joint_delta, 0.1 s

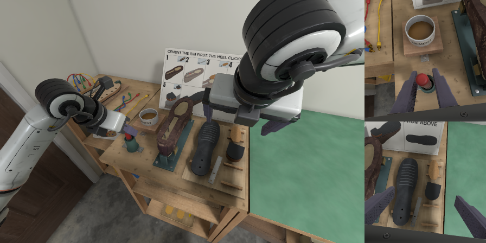R joints 118 38 -92 130 -90 102 115, 405 -174 1028, 45 -23 -87, -44 -90 0, 128. L joints 45 31 -34 116 -134 100 25, 524 149 904, 46 -21 -87, -41 -91 0, 32. Torso joints 309. Base. Head -6 43. Camera 152 -8 1283, 73 -7 -68, -10 -100 0

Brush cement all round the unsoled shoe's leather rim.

L500500500500500500500468
